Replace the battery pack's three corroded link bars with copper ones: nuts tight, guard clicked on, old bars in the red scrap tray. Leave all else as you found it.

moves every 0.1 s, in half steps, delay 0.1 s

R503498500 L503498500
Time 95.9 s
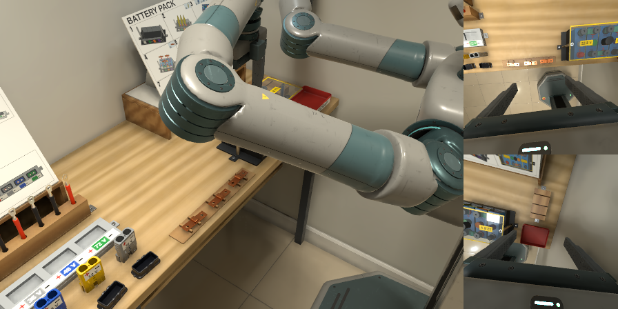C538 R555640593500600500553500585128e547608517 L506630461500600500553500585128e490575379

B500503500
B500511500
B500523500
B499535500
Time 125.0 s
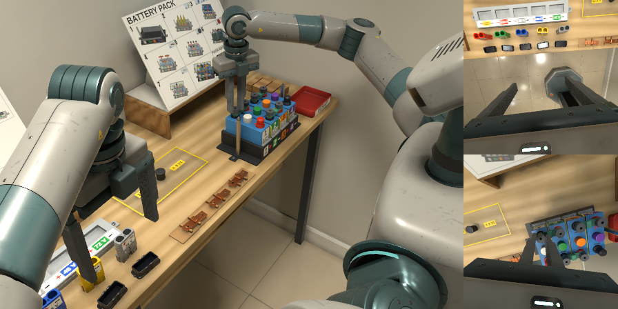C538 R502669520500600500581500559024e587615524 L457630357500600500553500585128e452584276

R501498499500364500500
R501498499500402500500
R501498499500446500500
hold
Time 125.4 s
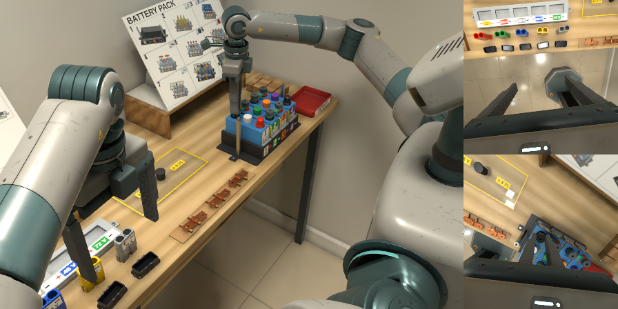C538 R502669520500600500517500598024e587615524 L457630358500600500553500585128e452584276

hold
hold
hold
R501500499500504500510
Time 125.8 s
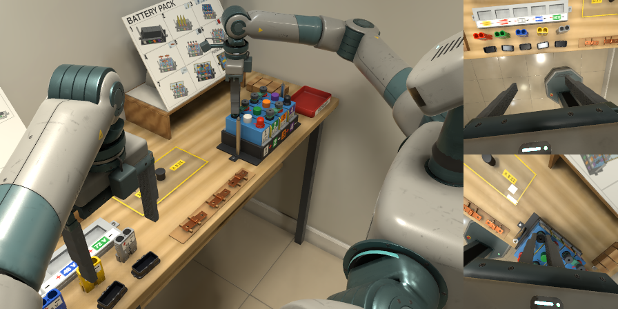C538 R502669520500600500509500600024e587615524 L457630358500600500553500585128e452584276

R501500499500516500507
R501500499500554500500
R503498500500596500500
R503498500500626500500e493494499
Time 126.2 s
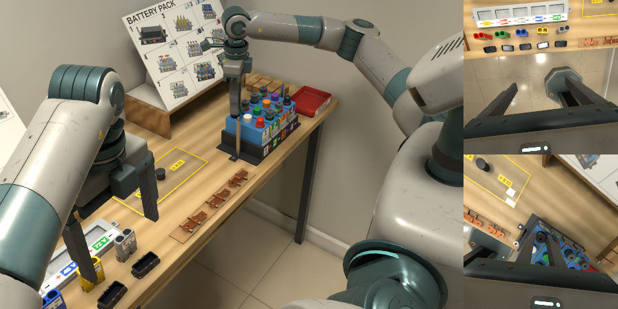C538 R502669520500600500525500597031e587616524 L457630358500600500553500585128e452584276

R503498500500638500500
R501498499500642500500
R501498499500642500500
R501498499500644500500
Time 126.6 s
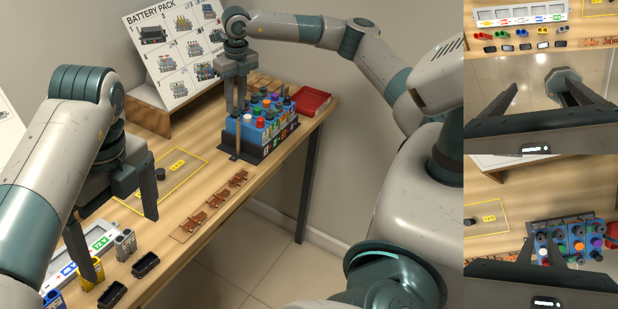C538 R502669520500600500587500550031e587615524 L457630358500600500553500585128e452584276

R501498499500642500500e493494499
R501498499500644500500
R501498499500642500500
R501498499500642500500
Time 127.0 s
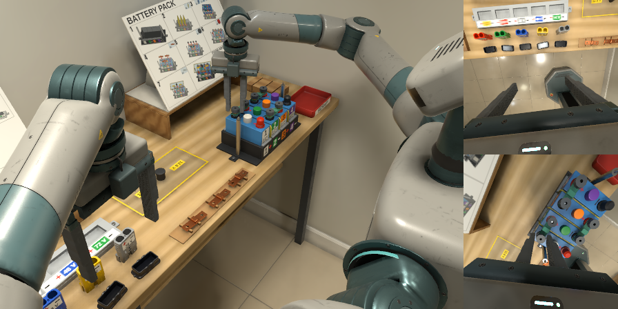C538 R502669520500600500595500470031e587614524 L457630358500600500553500585128e452584276

R501498499500642500500
R501498499500644500500
R501498499501644499500e493494499
R501498499501644499500
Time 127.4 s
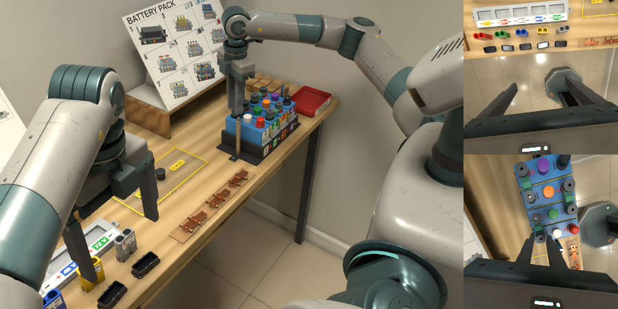C538 R502669520500600500543500410031e587614524 L457630358500600500553500585128e452584276

R501498499501642499500
R501498499501642501500
R503498500501642501500
R503498500501642501500e500496500
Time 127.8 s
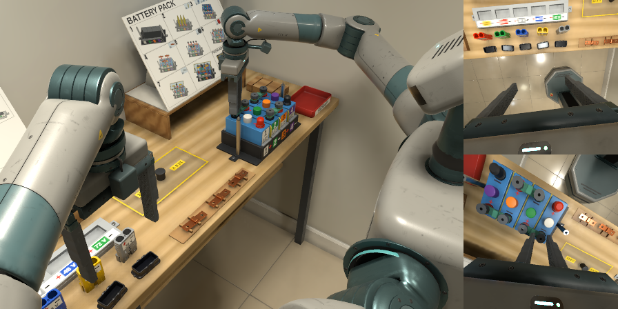C538 R502669520500600500462500407031e587613524 L457630358500600500553500585128e452584276

R503498497500642500500
R503498497500644500500
R501498499500644500500e496494499
R501498499501644499500
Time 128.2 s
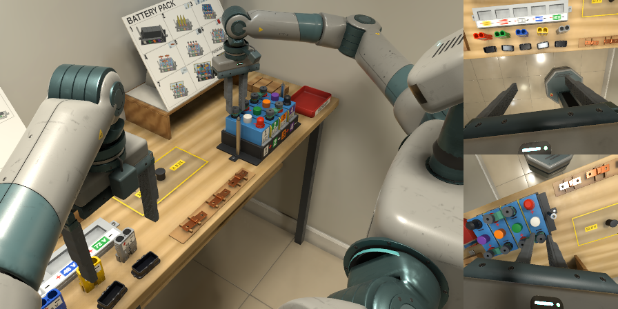C538 R503669520500600500406500465031e587613524 L457630358500600500553500585128e452584276

R501498499501636499500
R501498499500600500500
R501498499500560500469
R501498499500522500500
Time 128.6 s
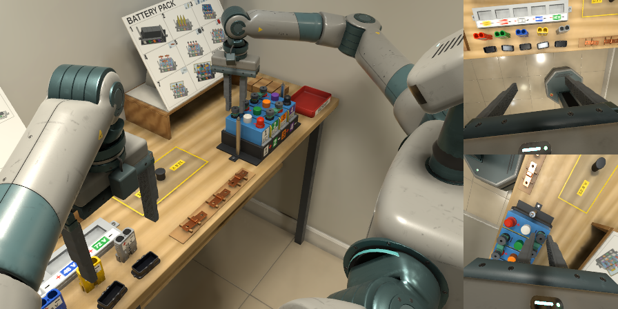C538 R502669520500600500406500535031e587612524 L457630357500600500553500585128e452584276

R501498499500494500500
R501498499500448500500
R501498499500404500500
R501498499500372500500e496498499
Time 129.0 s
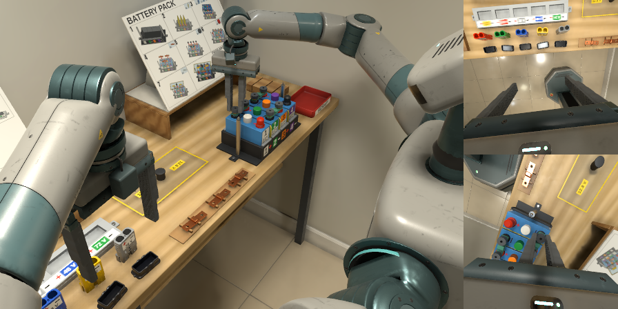C538 R502669520500600500403500526023e587612524 L457630358500600500553500585128e452584276

R501498499500360500500
R501498499500358500500
R501498499500356500500
R501498499500356500500
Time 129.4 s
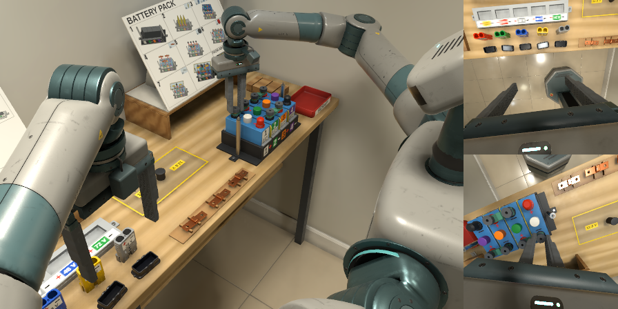C538 R502669520500600500414500449023e587612524 L457630358500600500553500585128e452584276

R501498499499356501500
R503498500499356501500
R503498500500356500500e493500499
R503498500500356500500
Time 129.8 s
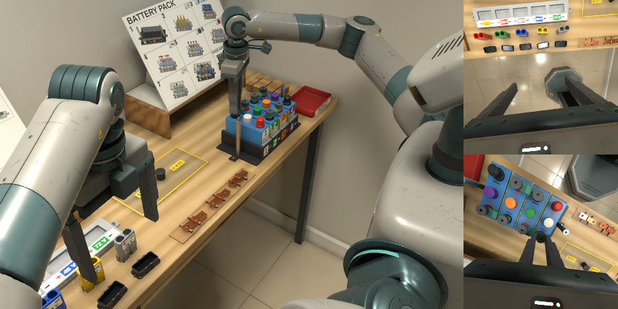C538 R502669520500600500480500402023e587613524 L457630357500600500553500585128e452584276

R503498500499356499500
R503498500499356499500
R503498500499356499500
R503498500499356499500e493500499
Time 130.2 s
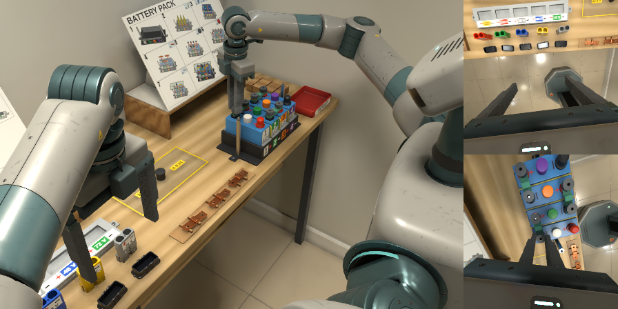C538 R502669520500600500559501419023e587614524 L457630357500600500553500585128e452584276

R503498500499356499500
R503498500499356499500
R503498500499356499500
R503498500500356500500
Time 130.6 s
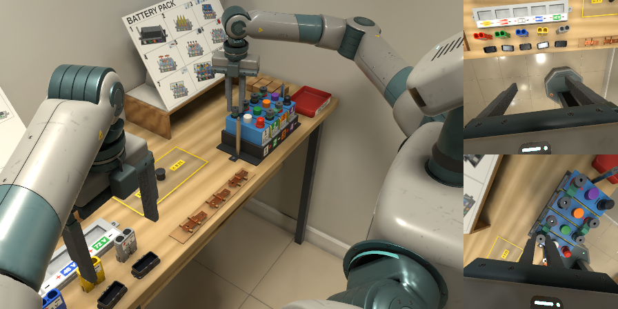C538 R502669520500600500599500490023e587614524 L457630357500600500553500585128e452584276

R503498500500356500500
R503498500500356500500e493498499
R503498500500356500500
R503498500500356500500
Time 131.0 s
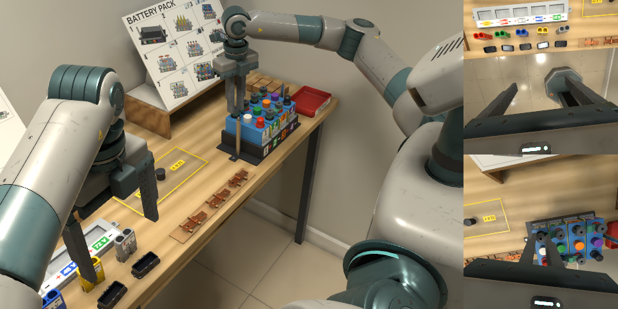C538 R502669520500600500574500567023e587615524 L457630357500600500553500585128e452584276

R501498499500364500500
R501498499500402500500
R501498499500446500500
hold
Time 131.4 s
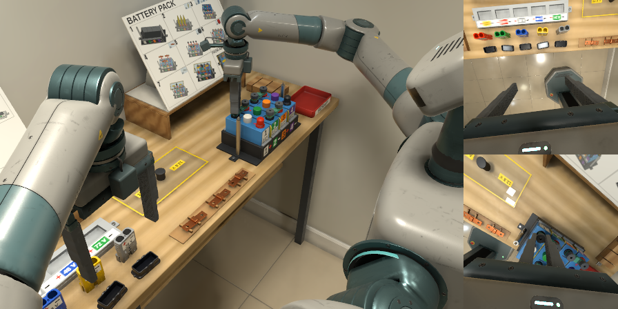C538 R502669520500600500514500599023e587615524 L457630358500600500553500585128e452584276

hold
hold
hold
R501498499500504500510
R501500499500516500508
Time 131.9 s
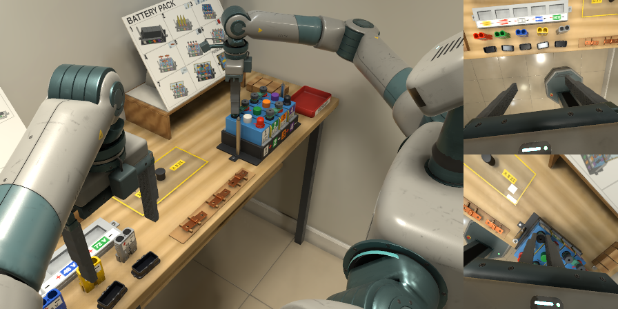C538 R502669520500600500509500600023e587615524 L457630358500600500553500585128e452584276

R501500499500554500500
R501500499500596500500
R501498499500626500500e500494500
R503498500500638500500
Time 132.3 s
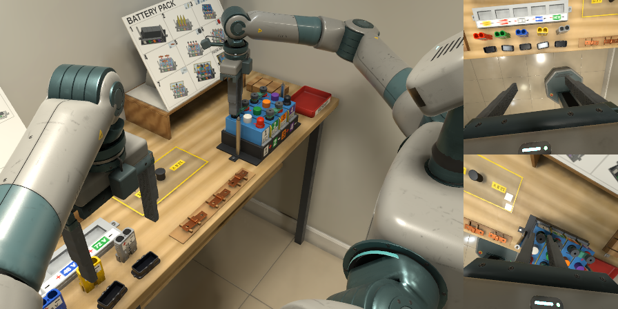C538 R502669520500600500542500591031e587616524 L457630358500600500553500585128e452584276

R503498500500642500500
R501500499500642500500
R501498499500642500500
R501498499500642500500
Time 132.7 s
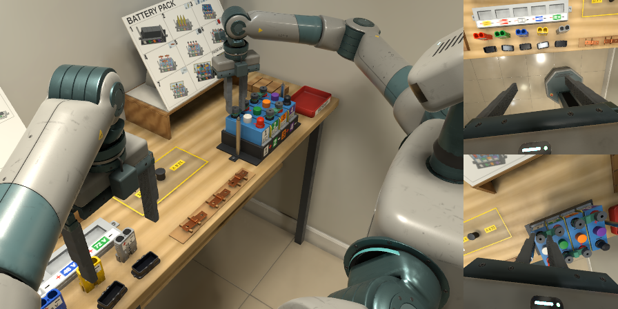C538 R502669520500600500595500531031e587615524 L457630357500600500553500585128e452584276

R501498499501644499500e499494499
R501498499501644499500
R501496499501644499500
R501496499500642500500
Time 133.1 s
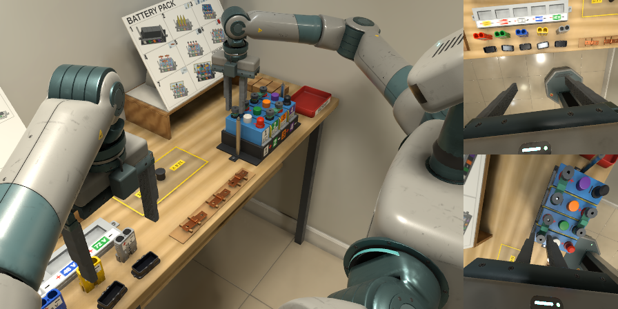C538 R502669520500600500587500451031e587614524 L457630358500600500553500585128e452584276

R501498499501642501500
R503498500501642501500e496494499
R503498500500642500500
R501496499500644500500
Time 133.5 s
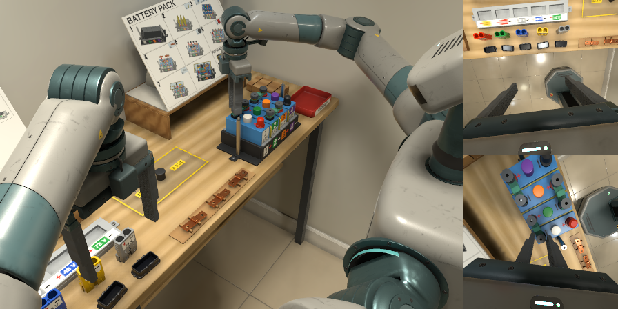C538 R502669520500600500523500403031e587614524 L457630358500600500553500585128e452584276

R501498499500644500500
R501498499501644499500
R501498499501642499500
R501498499501642499500e496492499
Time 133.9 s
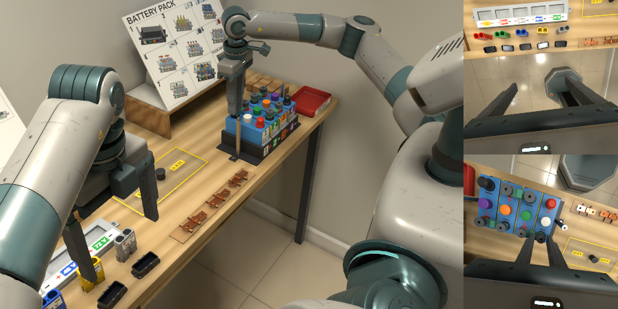C538 R502669520500600500444500417031e587613524 L457630358500600500553500585128e452584276

R501498499501642501500
R501498499501642501500
R501498499500644500500
R501498499501636499500
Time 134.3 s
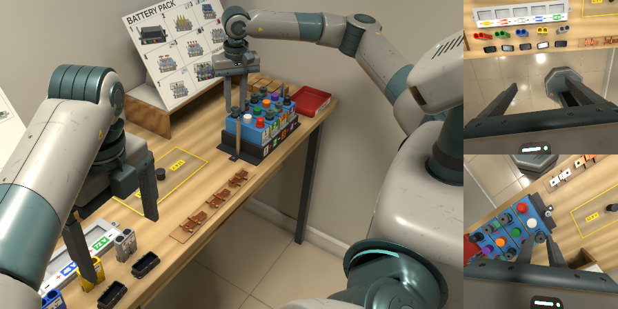C538 R502669520500600500401500485031e587612524 L457630358500600500553500585128e452584276

R501498499501602499500
R501498499500560500469
R504498499500522500500
R503498500500494500500
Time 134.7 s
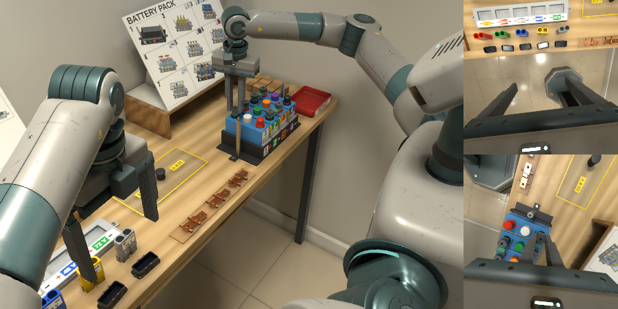C538 R502669520500600500408500539023e587612524 L457630357500600500553500585128e452584276

R503498500500448500500
R503498500500404500500e493498499
R501498499500372500500
R501498499500360500500
